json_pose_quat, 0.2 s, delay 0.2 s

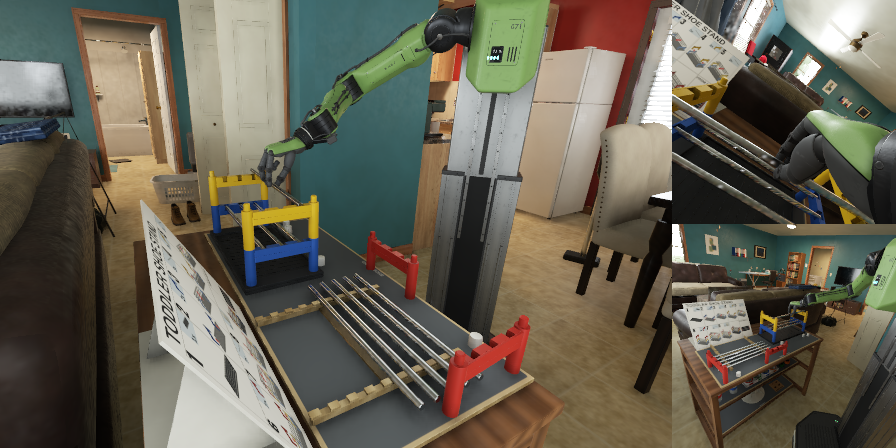R 433 -537 215, 23 -21 -95, 74 -60 31, 7, tips 14 34 126, 20 56 127, 4 56 125, -10 40 66. Base. Camera 1253 -34 441, -88 -34 -34, -37 93 3
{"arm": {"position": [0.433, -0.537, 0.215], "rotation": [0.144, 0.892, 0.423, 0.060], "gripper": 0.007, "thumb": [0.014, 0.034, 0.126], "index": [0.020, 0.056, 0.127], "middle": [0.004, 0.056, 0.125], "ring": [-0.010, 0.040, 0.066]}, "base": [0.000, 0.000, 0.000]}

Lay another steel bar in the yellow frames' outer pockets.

{"arm": {"position": [0.436, -0.534, 0.207], "rotation": [0.138, 0.893, 0.423, 0.065], "gripper": 0.000, "thumb": [0.014, 0.048, 0.122], "index": [0.020, 0.048, 0.124], "middle": [0.005, 0.049, 0.122], "ring": [-0.010, 0.040, 0.065]}}
